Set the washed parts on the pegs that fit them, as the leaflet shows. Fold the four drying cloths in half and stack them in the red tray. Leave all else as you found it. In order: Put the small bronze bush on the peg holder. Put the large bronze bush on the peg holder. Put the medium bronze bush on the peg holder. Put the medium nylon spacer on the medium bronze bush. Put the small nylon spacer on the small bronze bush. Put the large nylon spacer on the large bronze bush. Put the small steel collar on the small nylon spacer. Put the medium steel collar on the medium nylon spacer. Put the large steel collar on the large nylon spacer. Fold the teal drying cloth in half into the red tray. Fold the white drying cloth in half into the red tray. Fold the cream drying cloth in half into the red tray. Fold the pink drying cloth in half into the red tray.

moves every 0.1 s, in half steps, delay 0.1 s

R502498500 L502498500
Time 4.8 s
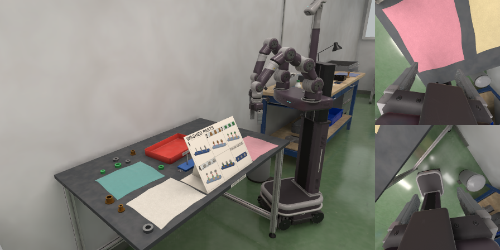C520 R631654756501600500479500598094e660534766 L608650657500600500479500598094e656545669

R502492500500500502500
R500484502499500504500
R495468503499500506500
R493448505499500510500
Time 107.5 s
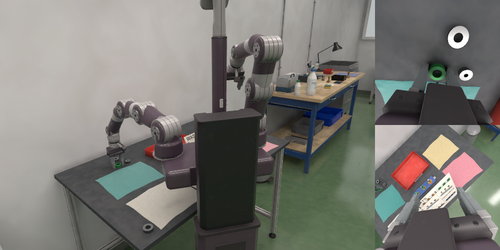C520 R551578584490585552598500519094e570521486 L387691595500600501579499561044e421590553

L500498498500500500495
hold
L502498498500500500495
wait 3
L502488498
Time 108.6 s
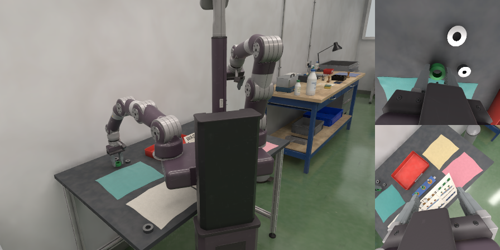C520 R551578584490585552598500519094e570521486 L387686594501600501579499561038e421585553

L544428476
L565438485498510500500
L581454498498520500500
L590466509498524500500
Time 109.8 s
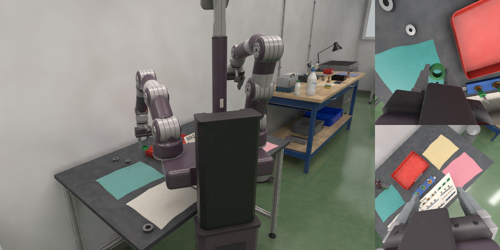C520 R552578584490585552598500519094e570521486 L432664597499600500596501529038e449554554

Re498500500 L593488515500524500500e553484514
L593490515500524500500
L594490518500524498500
L594490520500524498500
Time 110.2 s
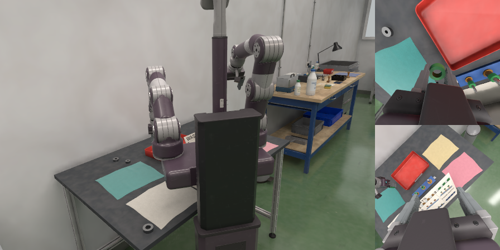C520 R552578584490585552598500519094e570521486 L451661601499600500599501512038e460551556

L592492517500524498500
L592494517500524498500
L592496517500524498500
L592496517500524500500
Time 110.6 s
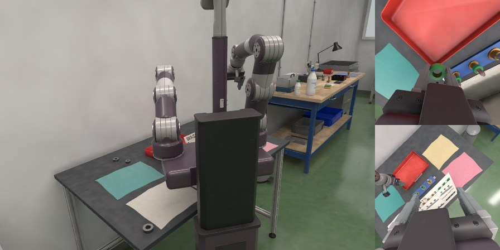C520 R552578584490585552598500519094e570521486 L470660605499600500600501496038e471551558

L593498515500524500500
L592500517500524498500
L592500517500524498500
L590502517502524498500
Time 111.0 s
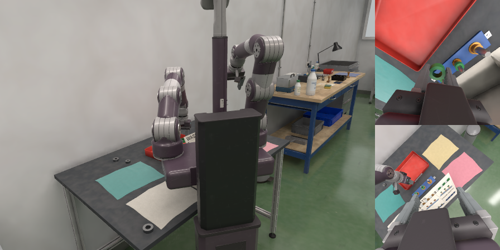C520 R552578584490585552598500519094e570521486 L489660608499600500598501478038e482554559

L590504517502524498500
L592506517500524498500
L590508517500524498500
L581512514502520498500
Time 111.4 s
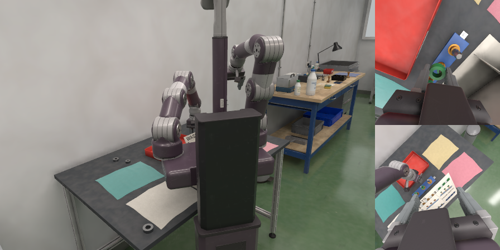C520 R552578584490585552598500519094e570521486 L508661612499600500593501462038e493560561

L565514511502516498500
L538516505500510498500
L514518502
L502512500
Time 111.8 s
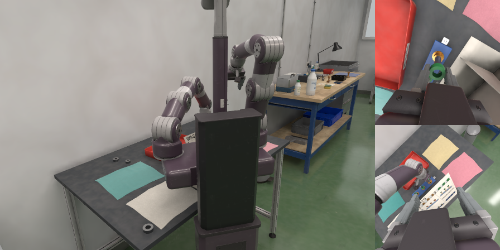C520 R552578584490585552598500519094e570521486 L522664615500600500587500451038e500567562

L498504498502500500500
hold
hold
hold
